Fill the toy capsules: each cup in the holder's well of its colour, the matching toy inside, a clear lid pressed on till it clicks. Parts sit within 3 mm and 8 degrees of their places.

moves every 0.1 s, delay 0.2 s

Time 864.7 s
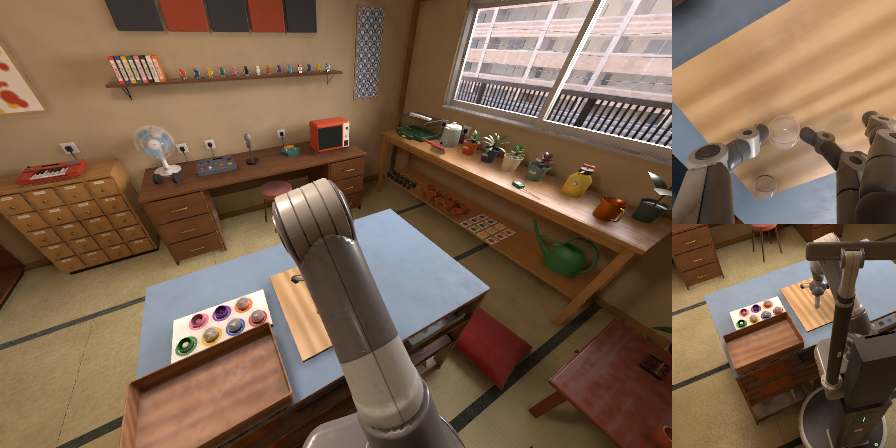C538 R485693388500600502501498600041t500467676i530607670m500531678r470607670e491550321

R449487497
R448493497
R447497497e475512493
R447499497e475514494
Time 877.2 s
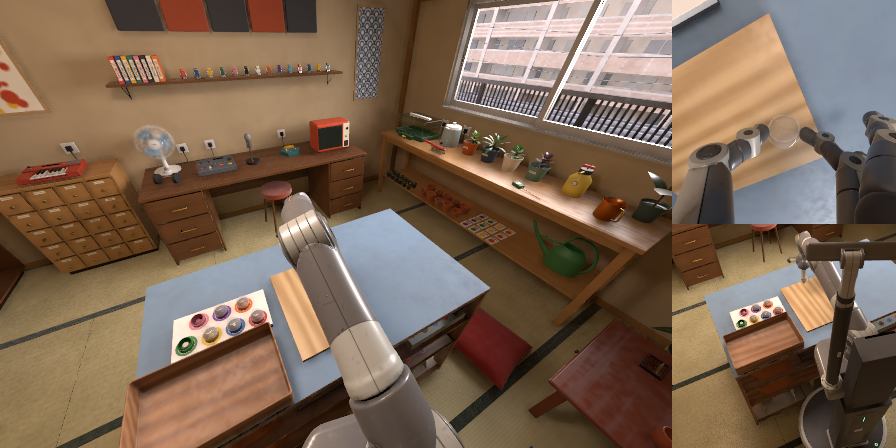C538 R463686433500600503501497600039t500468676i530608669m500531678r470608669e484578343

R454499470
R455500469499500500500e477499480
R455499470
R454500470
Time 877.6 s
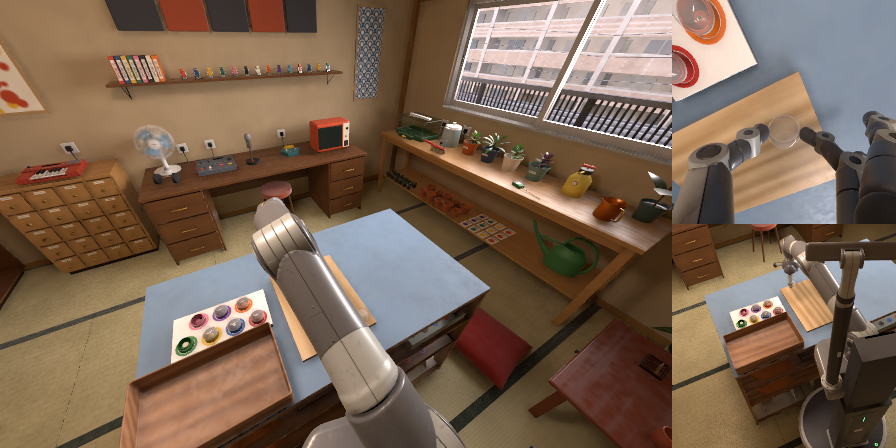C538 R443684420500600502501498600039t500468676i530608669m500531678r470608669e475575334

R454500470
R454500470
R454500469
R455500469
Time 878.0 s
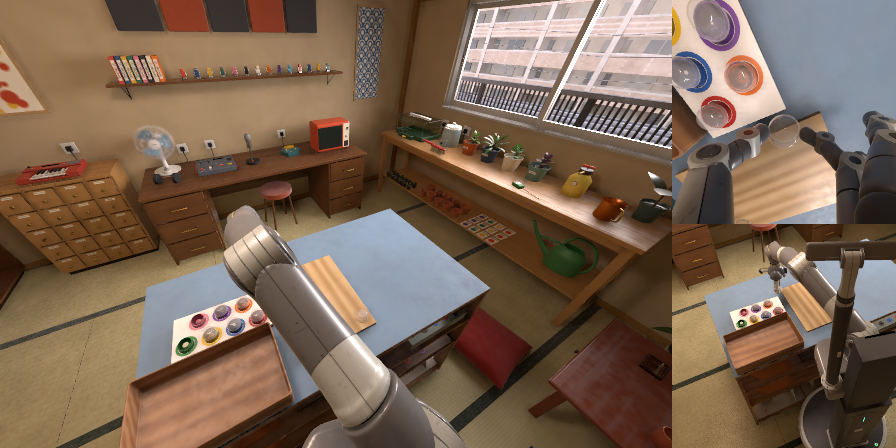C538 R423684407500600502501498600039t500468676i530608669m500531678r470608669e465576325

R455500470
R454500470
R454500470
R454500470
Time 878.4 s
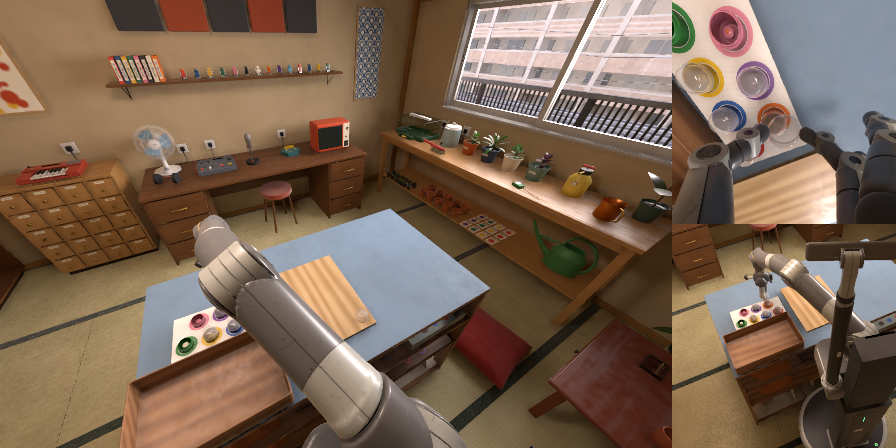C538 R402684393501600502501498600039t500468676i530608669m500531678r470608669e457579318

R455500470
R458501472
R468506478
R479512486
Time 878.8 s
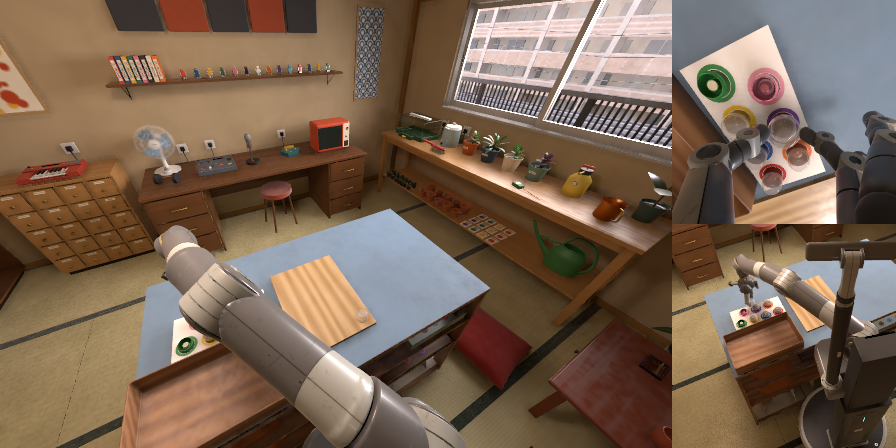C538 R382684380501600502501498600039t500468676i530608669m500531678r470608669e450587313

R490513494
R497511498
R500506500
R501503501
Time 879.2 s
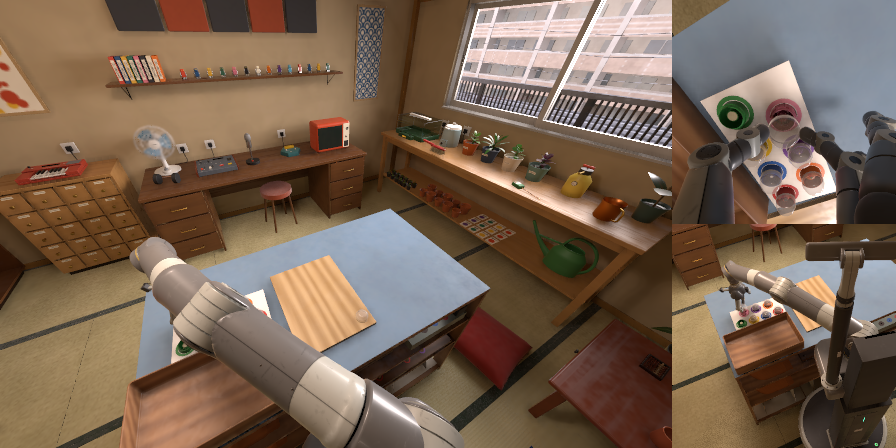C538 R372688373501600502501498600039t500468676i530608669m500531678r470608669e446596311

hold
hold
hold
R500504500
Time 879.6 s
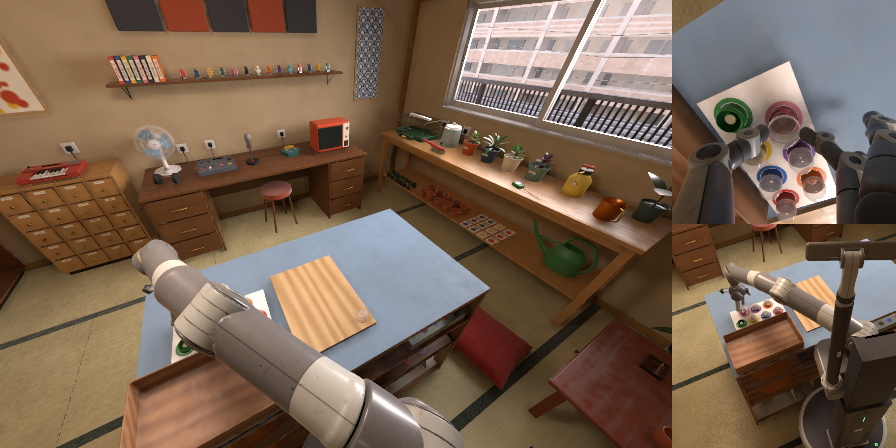C538 R372690373500600502501498600039t500468676i530608669m500531678r470608669e446596311

R499508500
R499509500
R500507500
R500505500
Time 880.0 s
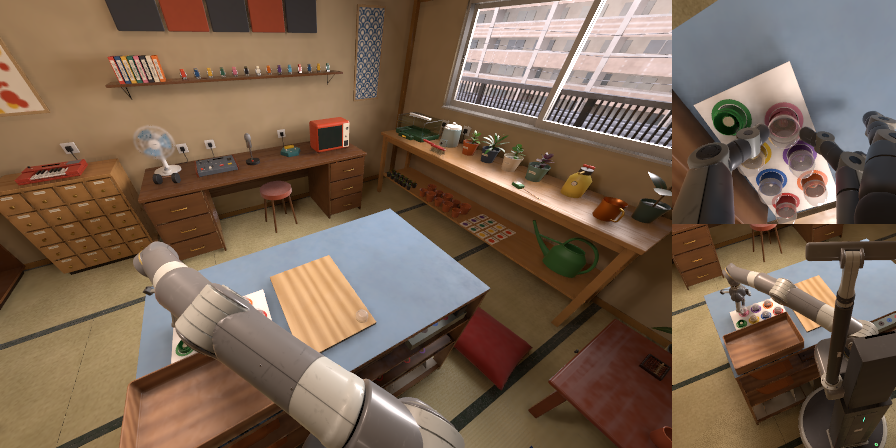C538 R372692373500600501501499600039t500468676i530608669m500531678r470608669e446597312

R500504500
R500503500
R501503500
R500505499
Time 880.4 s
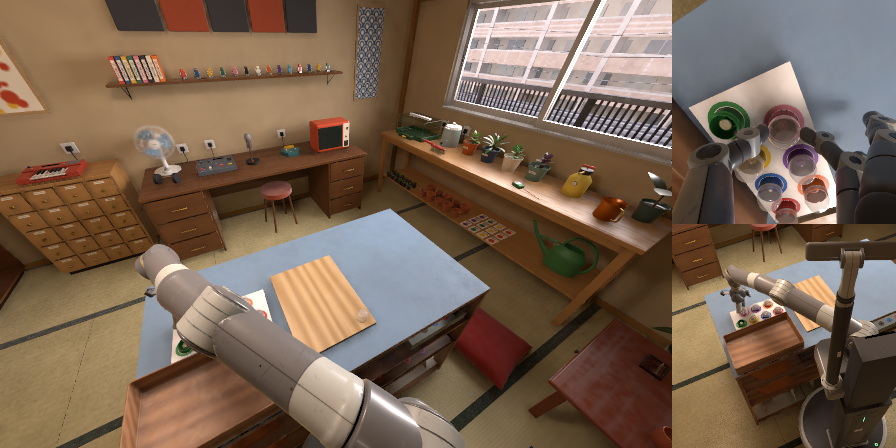C538 R371695373500600502501498600039t500468676i530608669m500531678r470608669e445599312

R500507499
hold
R501505500500500500500
R501503500
